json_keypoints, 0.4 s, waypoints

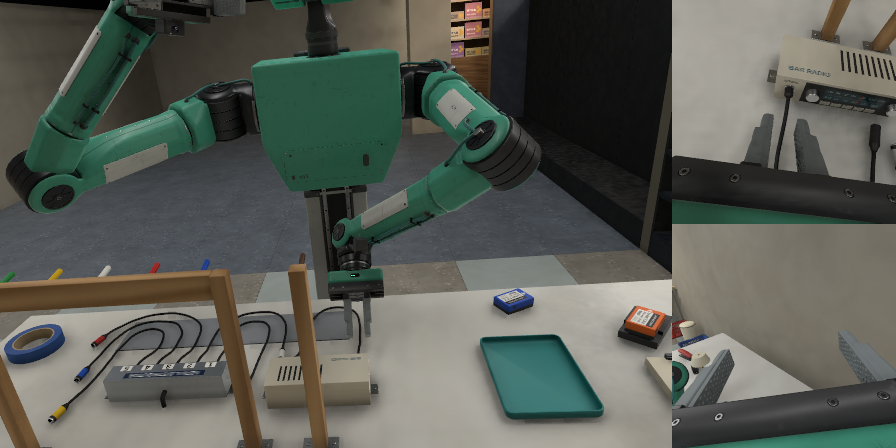R 503 -175 646, 79 61 -7, 61 -77 16, 110. L 442 4 51, 80 -7 -60, -9 -100 0, 23. Camera 1217 -36 589, -93 2 -37, 6 99 -9
{"right": {"points": [408.1, -248.6, 654.6, 463.0, -125.2, 635.3, 542.7, -225.7, 656.8]}, "left": {"points": [346.9, 12.4, 123.7, 440.5, -17.2, 51.3, 444.3, 25.5, 51.5]}}

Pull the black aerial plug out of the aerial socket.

{"right": {"points": [408.0, -248.8, 654.6, 462.9, -125.3, 635.3, 542.5, -225.8, 656.9]}, "left": {"points": [353.1, 12.0, 120.3, 446.4, -17.8, 47.7, 450.3, 24.9, 47.9]}}
